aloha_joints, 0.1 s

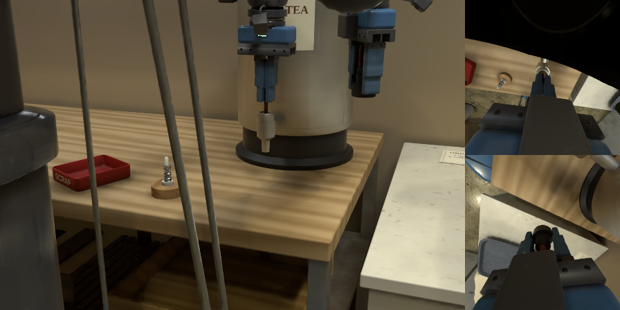R joints -4 24 81 0 -105 -121, 579 -181 199, 0 0 -100, 82 58 0, 39. L joints -23 35 57 0 -92 23, 592 -5 168, 0 1 -100, -1 -100 -1, 6. Torso joints 830. Base. Camera -345 -303 357, 89 35 -30, 36 -93 -1
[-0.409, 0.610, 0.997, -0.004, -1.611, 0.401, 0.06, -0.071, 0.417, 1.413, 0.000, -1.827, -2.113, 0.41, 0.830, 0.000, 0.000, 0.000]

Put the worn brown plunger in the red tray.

[-0.411, 0.606, 1.077, -0.005, -1.683, 0.403, 0.00, -0.071, 0.414, 1.418, 0.000, -1.827, -2.113, 0.31, 0.831, 0.000, 0.000, 0.000]
